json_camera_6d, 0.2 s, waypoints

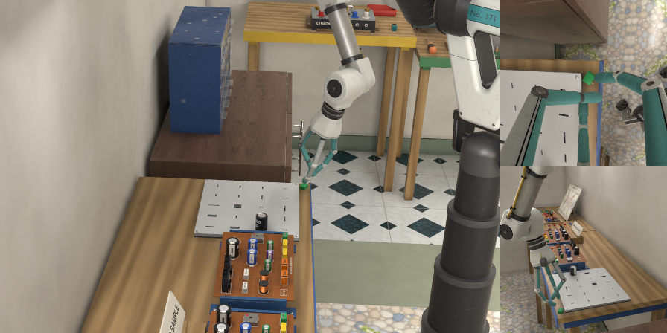R 153 16 2159, -28 76 59, 78 54 -32, 39, tips 0 24 184, 21 12 199, -26 15 201. Base. Camera 1033, 2 -89 -45
{"arm": {"position": [0.153, 0.016, 2.159], "rotation": [0.559, -0.368, 0.743, 0.779, 0.540, -0.319], "gripper": 0.039, "thumb": [0.000, 0.024, 0.184], "index": [0.021, 0.012, 0.199], "middle": [-0.026, 0.015, 0.201]}, "base": [0.000, 0.000, 0.000]}

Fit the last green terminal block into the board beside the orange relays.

{"arm": {"position": [0.152, 0.027, 2.173], "rotation": [0.562, -0.359, 0.745, 0.775, 0.544, -0.322], "gripper": 0.040, "thumb": [0.000, 0.024, 0.184], "index": [0.021, 0.012, 0.199], "middle": [-0.026, 0.014, 0.202]}, "base": [0.000, 0.000, 0.000]}
